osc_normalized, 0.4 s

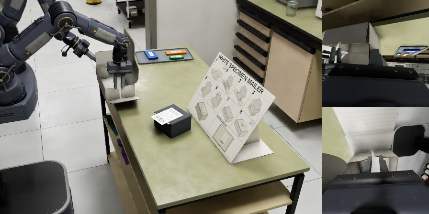R 552 -130 896, -11 0 -99, -99 -2 11, 21. L 489 117 932, 69 -27 -67, 36 93 0, 0. Base. Camera 286 -1653 1740, 25 81 -53, 95 -30 0

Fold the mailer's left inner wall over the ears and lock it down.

[-0.001, 0.006, 0.001, 0.000, 0.000, 0.000, 0.57, 0.251, 0.001, 0.158, 0.028, 0.172, 0.201, 1.00, 0.000, 0.000, 0.000]
